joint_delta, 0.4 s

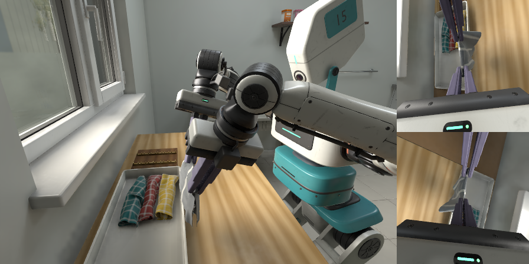R joints 119 -2 -90 59 -72 79 -28, 538 124 232, 30 31 -90, 95 -2 30, 3. L joints 122 51 -99 84 -60 80 -61, 547 222 215, 27 -42 -87, -95 2 -31, 9. Torso joints 212. Base. Camera 633 606 485, -22 -91 -34, -97 24 -1

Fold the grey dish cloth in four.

R521477506450544620443498 L499540494573566466582497 B500500500
